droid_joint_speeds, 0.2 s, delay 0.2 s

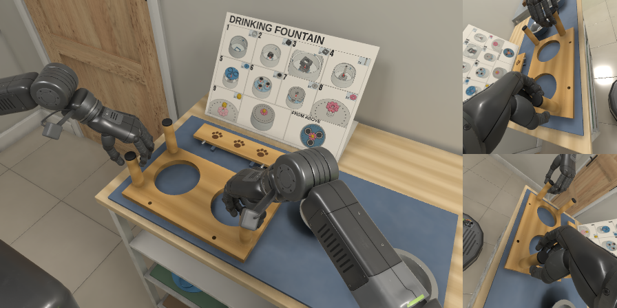R joints 72 57 -63 118 95 -67 -21, 406 -148 108, 0 -1 -100, 23 97 -1, 34, tips 15 22 124, 21 71 125, 4 71 126, -13 72 122, -28 73 109. L joints 71 60 -63 123 82 -64 1, 411 152 108, 0 0 -100, -52 86 0, 33, tips 15 -23 124, 21 -72 126, 4 -71 125, -12 -72 122, -28 -74 110. Torso joints 239. Base. Camera 64 -334 681, 59 37 -71, 51 -86 -2

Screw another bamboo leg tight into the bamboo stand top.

[0.19, -0.63, -0.06, -0.74, 0.45, -1.20, -1.76, 0.75, -0.003, 0.032, 0.000, 0.000, -0.023, 0.000, 0.000, -0.030, 0.000, 0.000, -0.022, 0.000, 0.000, -0.024, 0.000, -0.10, -0.63, 0.06, 0.34, -1.17, -1.61, 2.24, 0.77, -0.001, -0.030, 0.000, 0.000, 0.035, -0.005, 0.000, 0.026, 0.000, 0.000, 0.022, 0.000, -0.003, 0.023, 0.000, -0.006, 0.000, 0.000, 0.00]
